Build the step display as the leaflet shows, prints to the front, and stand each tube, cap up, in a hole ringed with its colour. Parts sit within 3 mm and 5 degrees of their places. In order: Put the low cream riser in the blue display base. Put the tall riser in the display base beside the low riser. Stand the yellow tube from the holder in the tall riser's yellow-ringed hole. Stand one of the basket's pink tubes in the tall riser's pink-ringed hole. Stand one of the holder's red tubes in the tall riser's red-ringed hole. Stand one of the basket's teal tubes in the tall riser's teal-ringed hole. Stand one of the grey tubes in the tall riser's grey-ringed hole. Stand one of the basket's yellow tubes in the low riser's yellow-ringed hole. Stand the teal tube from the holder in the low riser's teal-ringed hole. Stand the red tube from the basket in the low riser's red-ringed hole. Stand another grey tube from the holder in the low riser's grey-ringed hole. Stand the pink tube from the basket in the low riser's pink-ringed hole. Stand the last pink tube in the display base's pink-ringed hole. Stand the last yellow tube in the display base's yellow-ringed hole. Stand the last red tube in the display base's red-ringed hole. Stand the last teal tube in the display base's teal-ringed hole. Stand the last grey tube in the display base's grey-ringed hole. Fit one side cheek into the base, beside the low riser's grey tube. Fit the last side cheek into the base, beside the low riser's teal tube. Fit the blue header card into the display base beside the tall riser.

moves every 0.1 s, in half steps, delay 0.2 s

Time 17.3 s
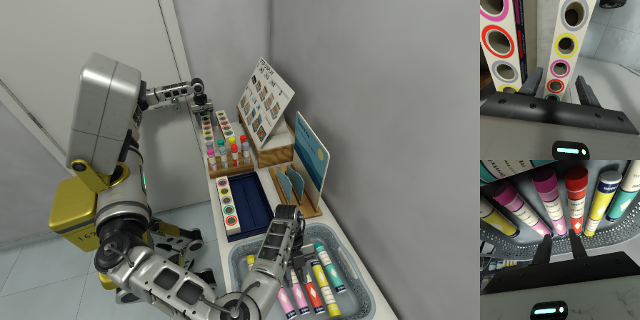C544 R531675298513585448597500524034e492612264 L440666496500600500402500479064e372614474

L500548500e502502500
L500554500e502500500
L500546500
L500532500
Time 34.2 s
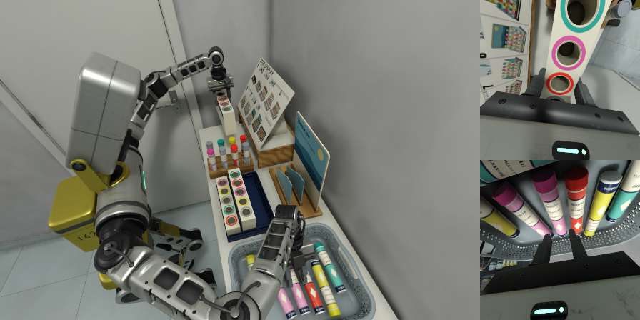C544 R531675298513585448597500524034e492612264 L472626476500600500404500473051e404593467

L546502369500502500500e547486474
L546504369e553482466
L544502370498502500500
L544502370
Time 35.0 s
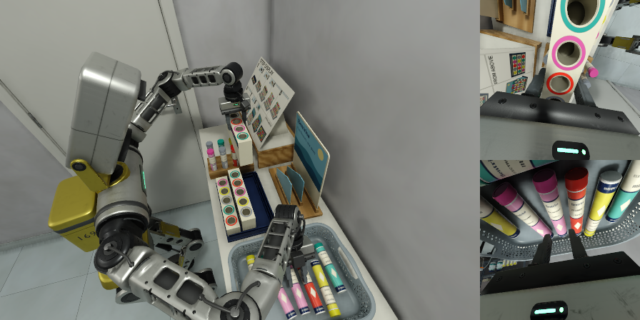C544 R531675298513585448597500524034e492612264 L491626420500600500403500474051e429586448

L540520381498502500500
L536538394
L526558421e537522452
L518570448e522524474
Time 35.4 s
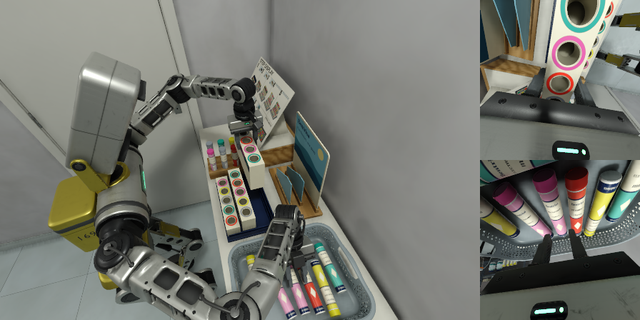C544 R531675298513585448597500524034e492612264 L500629393500600500403499476051e442587431

L508562475
L504542493
L500520500
L500506500
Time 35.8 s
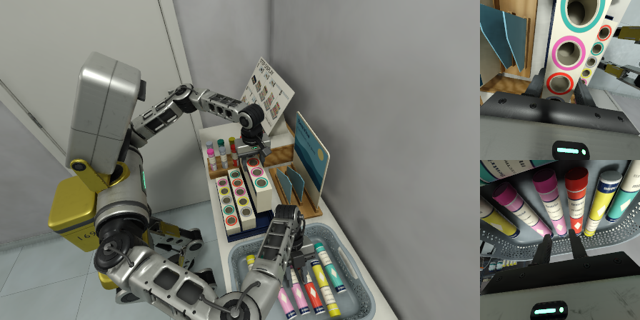C544 R531675298513585448597500524034e492612264 L503642383500600499403500476051e446592428

hold
hold
hold
L499514502
L499532502
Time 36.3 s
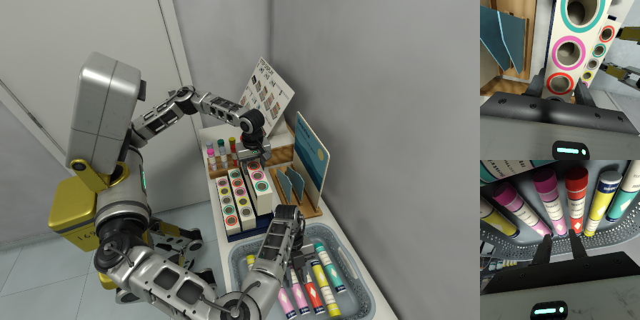C544 R531675298513585448597500524034e492612264 L503644383500600499403500476051e446592428

L499552502
L500562502
L500566502e505526505
L500562500
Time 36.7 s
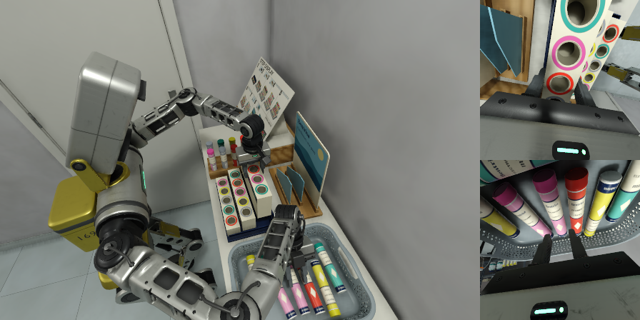C544 R531675298513585448597500524034e492612264 L503652383500600499403500476051e447597430

L500548498
L498534499
L498526500
L500524502
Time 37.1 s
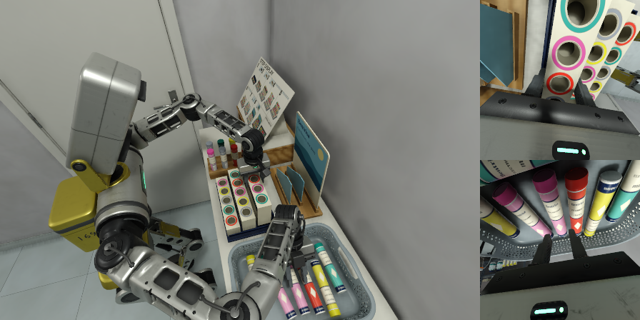C544 R531675298513585448597500524034e492612264 L503665383500600499403500476051e448602430

L500514500
hold
hold
hold
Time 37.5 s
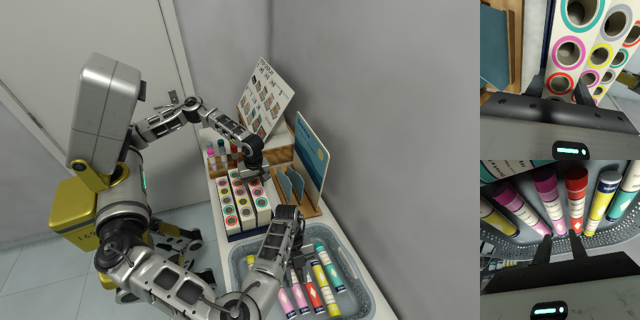C544 R531675298513585448597500524034e492612264 L503668383500600499403500476051e448604430

L500504500500500500513
hold
hold
hold
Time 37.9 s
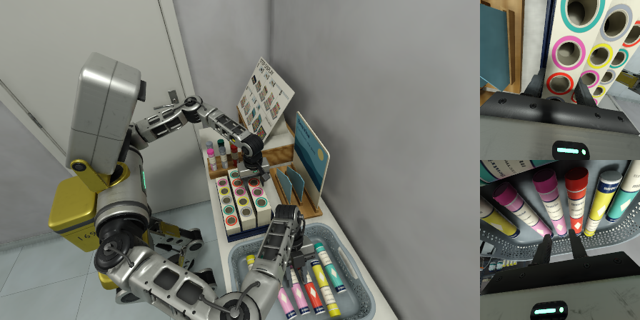C544 R531675298513585448597500524034e492612264 L503669383501600499403500476064e448604430

L500490500
L500476500
L500458500
L500442502
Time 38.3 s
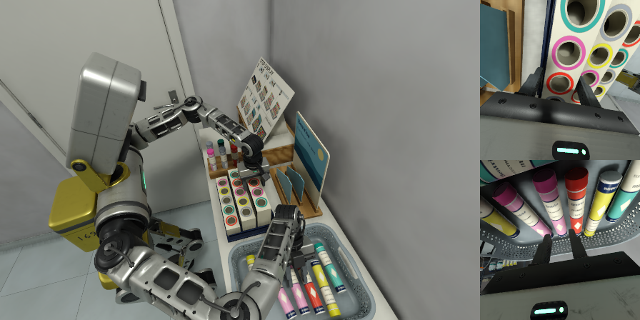C544 R531675298513585448597500524034e492612264 L503666383500600499403500476064e448603430

L495440514500496500500e489464505
L486450534500490500500
L475462564500478500500
L464474596500464502500
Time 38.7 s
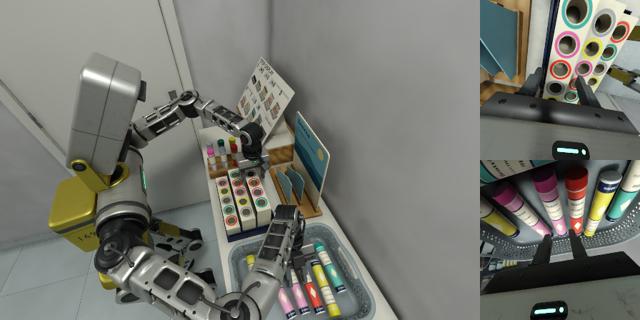C544 R531675298513585448597500524034e492612264 L502654387501600499404501472064e445596433

L457480616500454502500e432484583
L452484623500450502500e423486581
L450484624500450500500e421490573
L450484624500448502500e419498565
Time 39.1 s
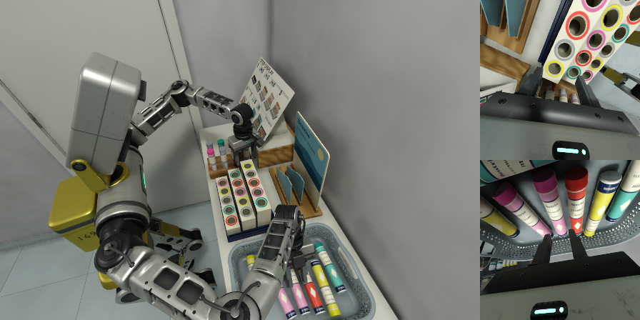C544 R531675298513585448597500524034e492612264 L493649410500600500418500443064e432593450

L453486617500454502500e425502554
L457492608500466502500e433506544
L465498585502480501500e448510531
L479506555502492500500e467508518
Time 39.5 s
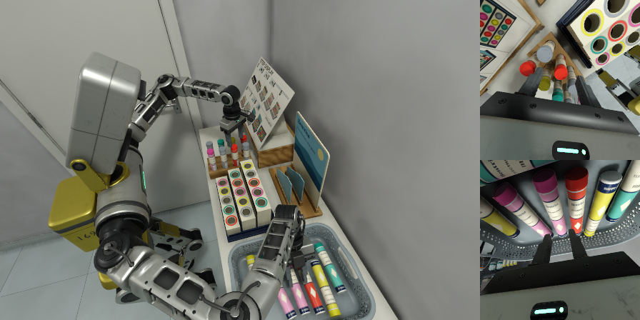C544 R531675298513585448597500524034e492612264 L482647436500600499441500420064e415593462

L490506527
L497502511
hold
hold
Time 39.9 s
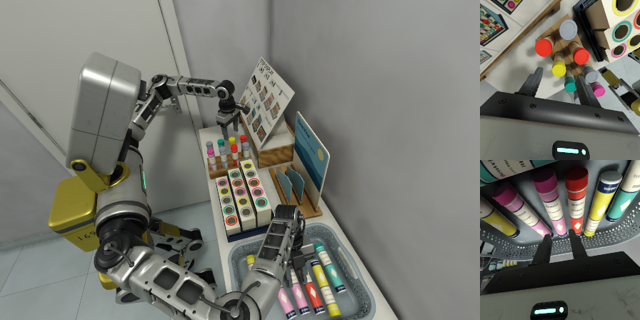C544 R531675298513585448597500524034e492612264 L479648444500600500444500417064e410595465

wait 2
L502500500500500500476
hold
L500500500
hold
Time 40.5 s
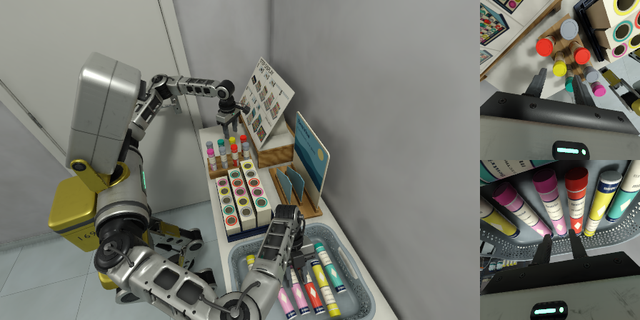C544 R531675298513585448597500524034e492612264 L480648444500600500444500417040e410595465

L500506500
L500516502
L500528502
L500540502
L500548500
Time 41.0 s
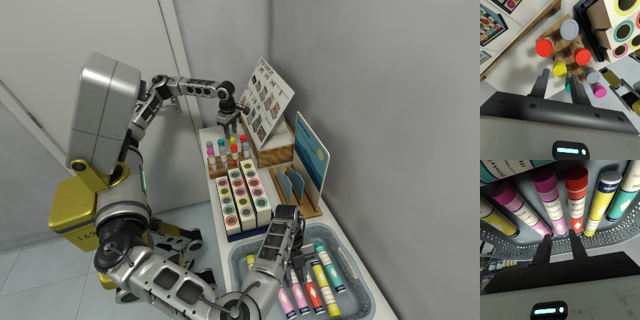C544 R531675298513585448597500524034e492612264 L480650444500600500444500417040e411596465

L500548500
L498542500
L498530500
L500516500
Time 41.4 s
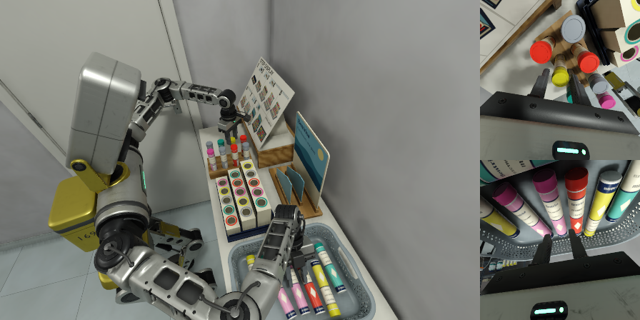C544 R531675298513585448597500524034e492612264 L480660444500600500444500417040e411600466

hold
L500502500
hold
hold
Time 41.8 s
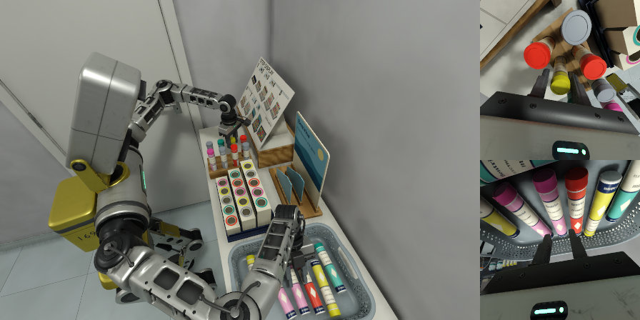C544 R531675298513585448597500524034e492612264 L480663444500600500444500417040e411601467

L500500500500500500460
hold
hold
hold
L500490500e500490498
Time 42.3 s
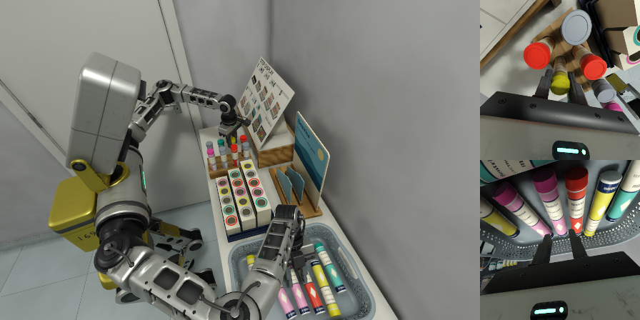C544 R531675298513585448597500524034e492612264 L480663444500600500444500417030e411601467

L500476500e499482496
L502450500
L500422500
L501396498
L503376495e503452481
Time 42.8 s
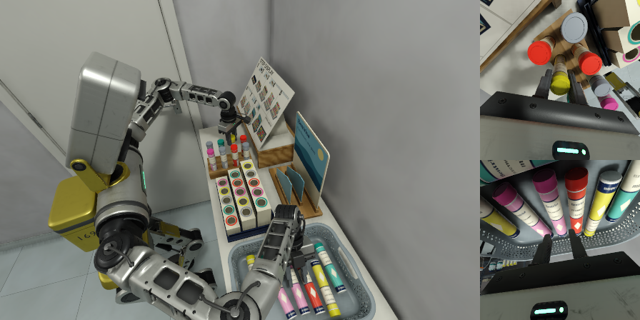C544 R531675298513585448597500524034e492612264 L480655444500600500444500417030e410597466

L506366490500502500500e510444473
L508362484e518442465
L512378472500502500500e525446459
L517402461
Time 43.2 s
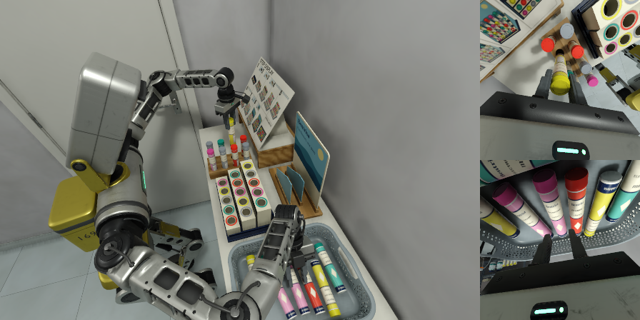C544 R531675298513585448597500524034e492612264 L480628443500600500443500418030e412586460

L523438451
L527478444
L533520432500502500500
L541554418e544508470
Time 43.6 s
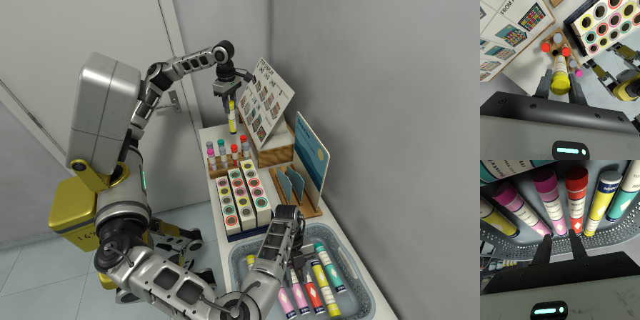C544 R531675298513585448597500524034e492612264 L484610433500600500442500418030e420579451

L544570411500502500500e548512468
L540572412e549518465
L532560430e542518469
L521538453e528512479
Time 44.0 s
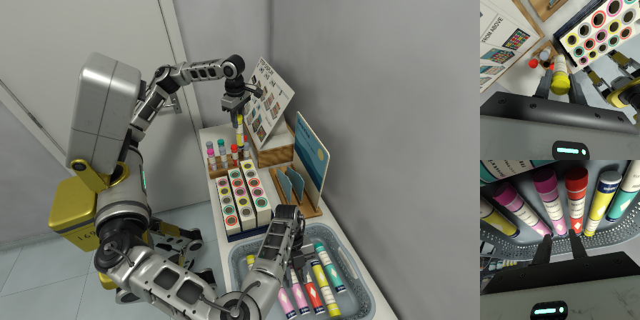C544 R531675298513585448597500524034e492612264 L493621416500600500441500419030e430581444

L513518476
L504508491
L501502498
hold
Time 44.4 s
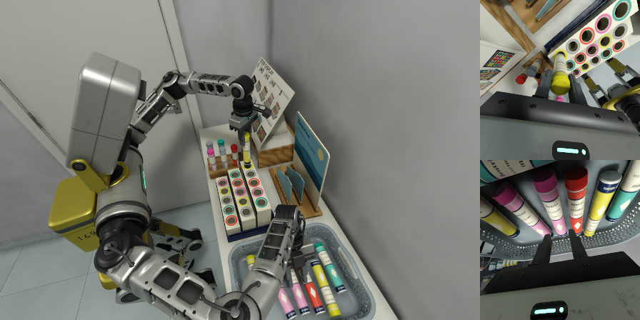C544 R531675298513585448597500524034e492612264 L497629407500600500441500419030e434583441

hold
hold
R500508500 L500510502
R498520499 L500520502
R498534499 L499526502
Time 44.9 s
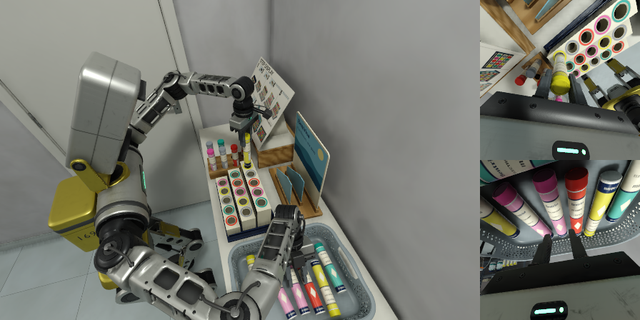C544 R531675298513585448597500524034e492612264 L497629406500600500441500419030e434584441

R498542499 L499530502
R500544500 L500542500
R500542500 L500552500
R500532500 L500546500e503514505
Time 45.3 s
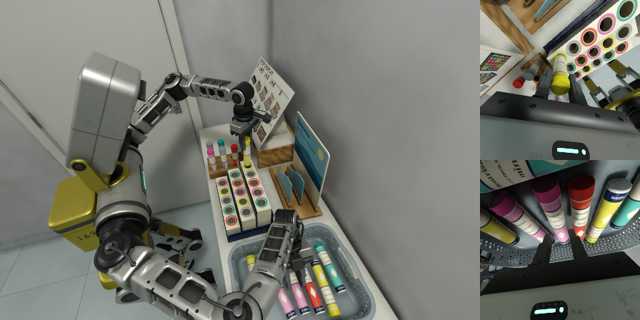C544 R531683297513585448597500524034e493615265 L497636407500600500441500419030e435587443

R500520500 L500532500
R500508500 L500514498
L500504500
hold
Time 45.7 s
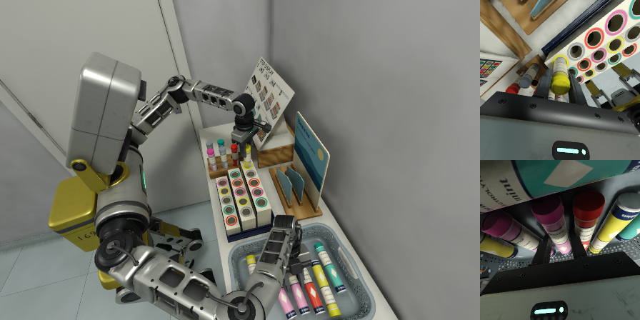C544 R531689297513585448597500524034e493617266 L497644407500600500441500419030e435589444

hold
R500500500500500500466 L500502500500500500510
hold
hold
hold
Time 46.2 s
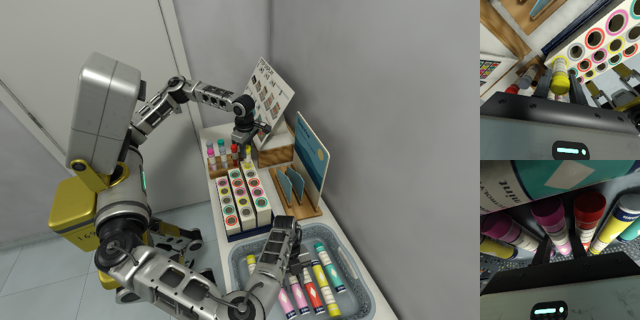C544 R531689298513585448597500524028e493617266 L497645407500600500441500419040e435589444

R500492500 L500486500
R500480500 L500460500
R499456502 L500448500
R498432507501502498500e493466489 L500452500
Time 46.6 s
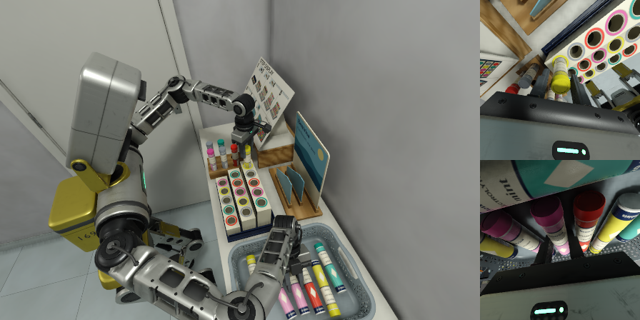C544 R531687298513585448597500524028e493617265 L497641407500600500441500419040e435588444

R494416524516514490500 L497462503
R483410549536532479500 L494464510
R475412574552546469500 L483476525500498500500e479484515
R473422591561552462500 L470496547500496500500e466492535
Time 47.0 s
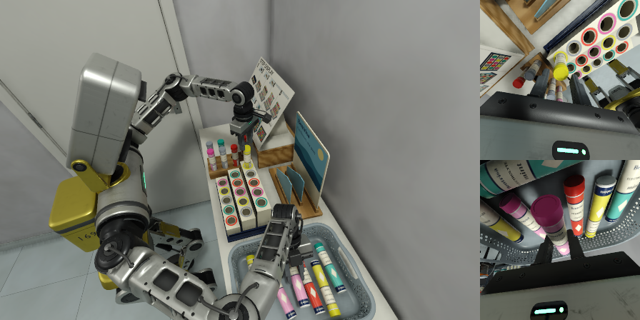C544 R529670303515590458599489512028e490610262 L497632408500600500441500419040e434585443

R470430602565554461500 L457518568500492500500e451506553
R469438607567554461500 L448538583500490500500e440520564
R469442609567556461500 L451552578500492500500e441530562
R468444611567556461500 L462562561500494502500e456532546
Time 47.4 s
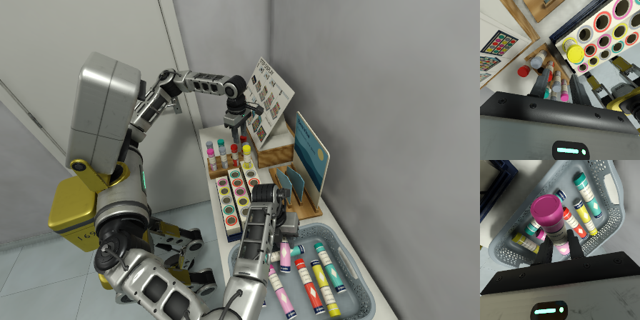C544 R523654324533594493586467462028e488607258 L488635421501600500446500416040e423586453

R468446611565554461500 L476558537500496502500e472526530
R469446609565554461500 L488544517e487518516
R467448607565554461500 L498526507
R466452605563550464500
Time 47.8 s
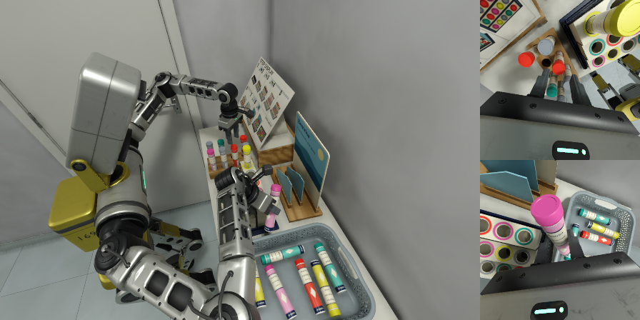C544 R516642348562576516551475418028e493604268 L482646430500600500448500415040e417591461

R468468595549538471500 L500502500
R471494575527522485500e511494611
R480514550511508495500e499484570
R490522525e496484534
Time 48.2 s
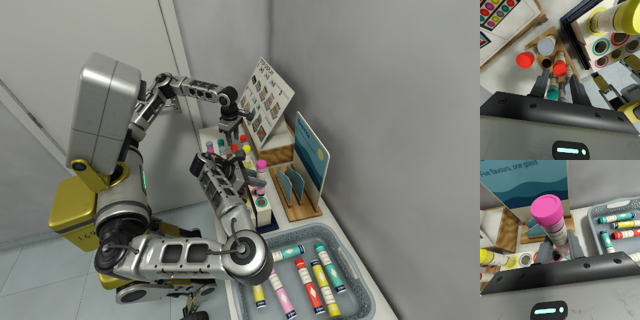C544 R509636369581555518523499403028e499602295 L482648431500600500448500415040e417592461

R496520507500500500500
R499512502
R500504500
hold
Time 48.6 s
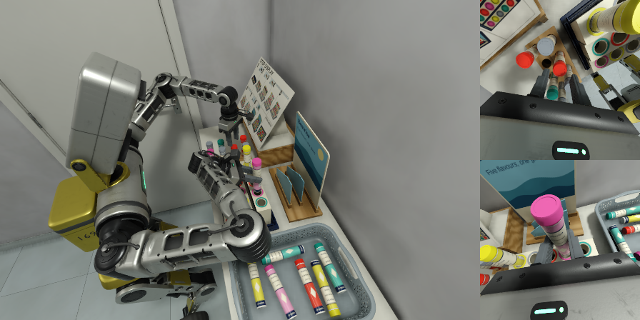C544 R508640372582554518522500402028e498600300 L482648431500600500448500415040e417592461

hold
hold
R500510500 L500510500
R502522500 L500522500
R500528502 L500536502
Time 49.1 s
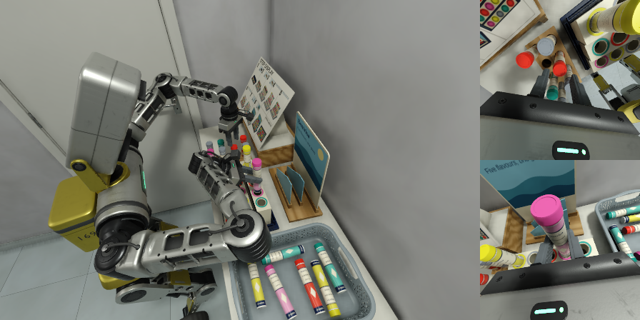C544 R508640372582554518522500402028e498601300 L482648431500600500448500415040e417592461

R500530502 L500544502
R500542500 L498548500
R500552498 L498544500
R500546500e503520505 L500534500
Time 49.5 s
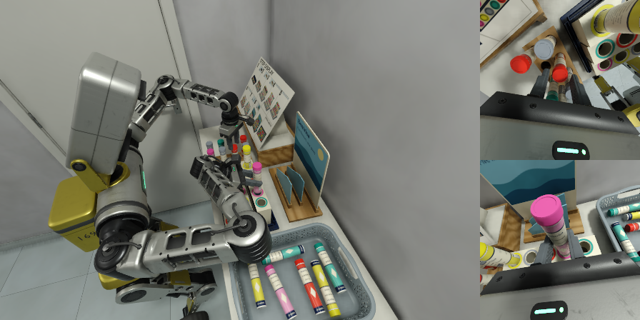C544 R508646372582555518522500402028e499605301 L482656431500600500448500415040e418596462

R500530500 L500522500
R500514500 L500512500
hold
hold
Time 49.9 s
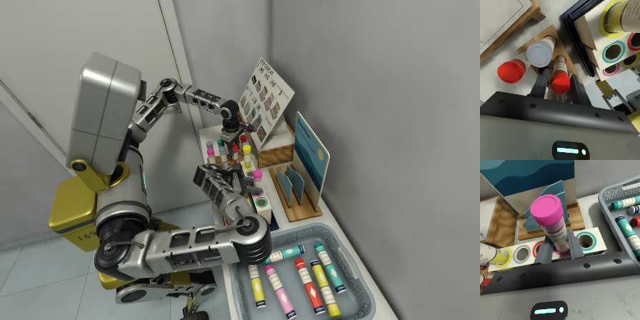C544 R508655372582554518522500402028e500609302 L482663431500600500448500415040e418599462

R500502500500500500510 L500500500500500500460
hold
hold
hold
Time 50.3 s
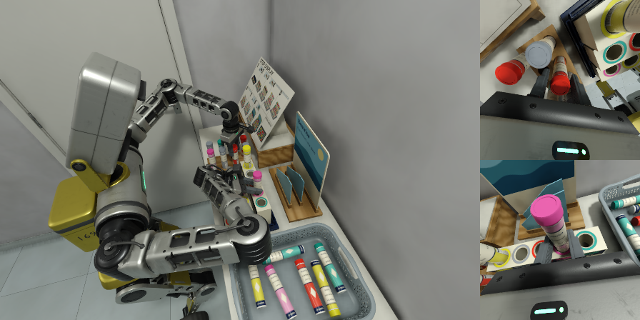C544 R508655372582554518522500402038e500609302 L482663431500600500448500415031e418599462

R496498499 L500498500
R478486495 L500488500e498488499
R461472491 L500472500e497482497
R460470487e495472514 L500452500e495478495
R471478484496498499500e495470505 L500434500e494474493
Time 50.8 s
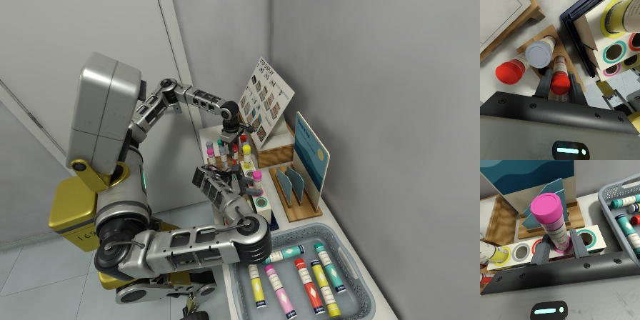C544 R505653372582554518522500402038e499607303 L482661431500600500448500415031e418597462

R485486475477482499500 L501410498e495464489
R497490462457464500500 L503392495500502500500e496458484
R508494459440450498500 L504384491500504500500e501456479
R516500463430438499500 L505382486e507454471
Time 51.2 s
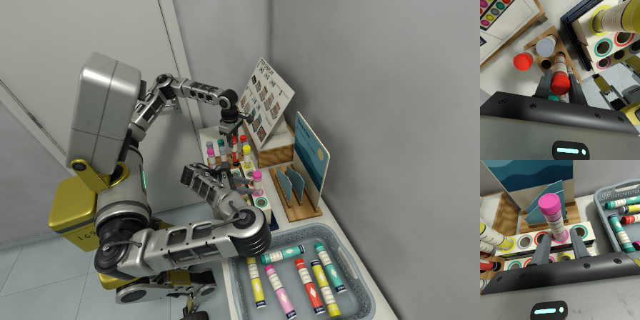C544 R500649367580556520531489406038e498600298 L482645431500600500448500415031e416590460

R522504464430432501500 L510384481500502500500e514452464
R523506459432428500500 L514386472500504500500e522452455
R524510455435424497500 L518394458e530454445
R523514453439422495500 L522408447500502500500e536460436
